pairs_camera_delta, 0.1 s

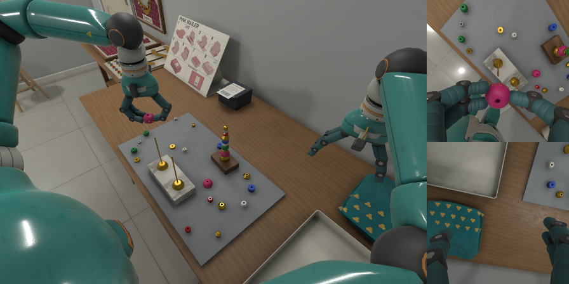R 314 48 536, 1 70 71, -80 -42 42, 126, tips 0 -75 146, 12 74 147, -12 74 147. L -178 -61 629, 2 71 71, 99 7 -9, 25, tips 0 22 129, 12 -19 131, -12 -20 130. Base. Camera 642, -2 -71 -71

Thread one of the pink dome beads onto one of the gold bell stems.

L: position x=+0 y=+6 z=+6 grip=-15 thumb thumb_x=+0 thumb_y=-2 thumb_z=-1 index index_x=+0 index_y=+3 index_z=-1 middle middle_x=+0 middle_y=+3 middle_z=-1
